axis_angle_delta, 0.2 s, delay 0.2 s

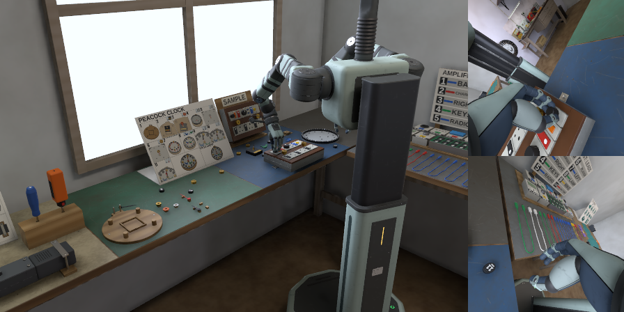R 410 -176 112, 0 1 -100, -53 -85 -1, 32, tips 13 17 105, 20 62 105, 6 61 105, -8 34 55. L 414 173 68, -1 0 -100, 100 8 -1, 11, tips 13 -27 104, 20 -50 105, 5 -51 105, -8 -36 47. Base. Camera -1185 897 800, 87 -29 -40, -32 -95 -2

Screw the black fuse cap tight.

right position: 0.0 0.0 0.0; gripper: 3.2; thumb: 0.0 0.0 0.0; index: 0.0 0.0 0.1; middle: 0.0 0.0 0.0; ring: 0.0 0.0 0.0
left position: 0.1 -0.1 0.1; rotation: 0.00 0.01 -1.00 14.6; gripper: 0.0; thumb: 0.0 -1.2 -0.4; index: -0.2 0.7 -0.2; middle: 0.0 0.7 -0.3; ring: 0.0 0.1 0.0
base: 0.0 0.0 0.0
